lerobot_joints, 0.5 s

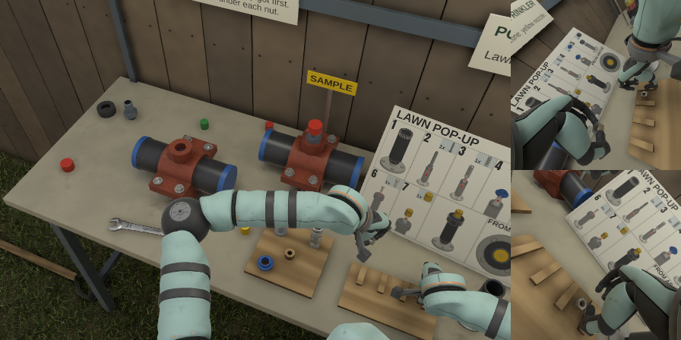R joints 97 53 -80 112 79 -91 113, 558 -81 39, 0 0 -100, 100 2 0, 15, tips 14 20 91, 14 58 92, 6 37 62. L joints 100 57 -67 105 98 -77 62, 566 57 141, 0 0 -100, -82 57 0, 6, tips 15 -25 90, 16 -51 92, 6 -38 53. Torso joints 150. Base. Camera -8 70 1018, 58 26 -77, 40 -92 -1
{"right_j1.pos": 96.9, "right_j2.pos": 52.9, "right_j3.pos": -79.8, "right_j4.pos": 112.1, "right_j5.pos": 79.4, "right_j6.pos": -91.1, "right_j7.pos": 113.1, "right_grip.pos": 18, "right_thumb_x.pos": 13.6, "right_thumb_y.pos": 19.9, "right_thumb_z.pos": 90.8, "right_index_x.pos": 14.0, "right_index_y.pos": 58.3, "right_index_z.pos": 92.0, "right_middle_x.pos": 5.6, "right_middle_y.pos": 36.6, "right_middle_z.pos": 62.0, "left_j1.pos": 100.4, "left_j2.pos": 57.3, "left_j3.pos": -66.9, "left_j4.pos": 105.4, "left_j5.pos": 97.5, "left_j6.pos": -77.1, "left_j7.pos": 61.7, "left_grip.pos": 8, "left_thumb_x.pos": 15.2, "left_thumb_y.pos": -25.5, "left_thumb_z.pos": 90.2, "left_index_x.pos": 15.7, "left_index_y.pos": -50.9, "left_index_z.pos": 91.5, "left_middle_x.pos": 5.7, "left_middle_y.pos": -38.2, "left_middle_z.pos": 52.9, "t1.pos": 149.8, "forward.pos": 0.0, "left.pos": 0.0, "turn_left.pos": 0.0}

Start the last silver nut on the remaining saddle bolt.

{"right_j1.pos": 93.2, "right_j2.pos": 51.9, "right_j3.pos": -80.6, "right_j4.pos": 111.7, "right_j5.pos": 73.7, "right_j6.pos": -88.6, "right_j7.pos": 112.6, "right_grip.pos": 19, "right_thumb_x.pos": 13.8, "right_thumb_y.pos": 20.0, "right_thumb_z.pos": 90.8, "right_index_x.pos": 14.6, "right_index_y.pos": 59.0, "right_index_z.pos": 91.9, "right_middle_x.pos": 5.6, "right_middle_y.pos": 36.6, "right_middle_z.pos": 62.2, "left_j1.pos": 100.4, "left_j2.pos": 57.3, "left_j3.pos": -66.9, "left_j4.pos": 105.4, "left_j5.pos": 97.6, "left_j6.pos": -77.1, "left_j7.pos": 61.7, "left_grip.pos": 0, "left_thumb_x.pos": 15.7, "left_thumb_y.pos": -32.5, "left_thumb_z.pos": 87.7, "left_index_x.pos": 16.9, "left_index_y.pos": -43.1, "left_index_z.pos": 86.9, "left_middle_x.pos": 5.7, "left_middle_y.pos": -38.3, "left_middle_z.pos": 52.9, "t1.pos": 149.8, "forward.pos": 0.0, "left.pos": -0.1, "turn_left.pos": 0.0}
